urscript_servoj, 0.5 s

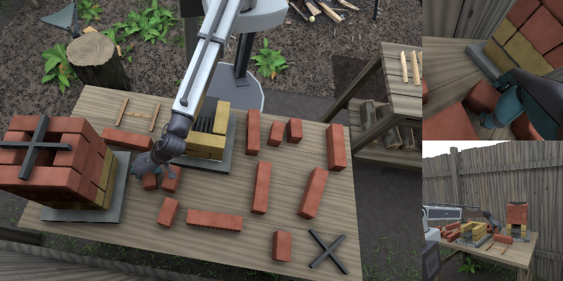R joints 30 77 253 -36 -62 72, 682 -471 55, 0 0 -100, 1 -100 0, 54, tips 15 11 122, 21 78 123, 4 81 123, -12 82 119, -28 87 105. Torso joints 619. Base. Camera 1018 -331 990, -42 12 -90, 19 98 4
servoj([0.5269, 1.3457, 0.253, -0.6345, -1.0740, 1.2640])
rq_move(108)
set_thumb([0.015, 0.011, 0.122])
set_index([0.021, 0.078, 0.123])
set_middle([0.004, 0.081, 0.123])
set_ring([-0.012, 0.082, 0.119])
set_little([-0.028, 0.087, 0.105])
set_torso([0.619])
set_base([0.000, 0.000, 0.0000])

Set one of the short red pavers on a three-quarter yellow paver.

servoj([0.5259, 1.3363, 0.254, -0.6374, -1.0667, 1.2708])
rq_move(130)
set_thumb([0.015, 0.017, 0.122])
set_index([0.021, 0.079, 0.123])
set_middle([0.003, 0.078, 0.123])
set_ring([-0.012, 0.077, 0.119])
set_little([-0.027, 0.082, 0.106])
set_base([0.000, 0.000, 0.0001])
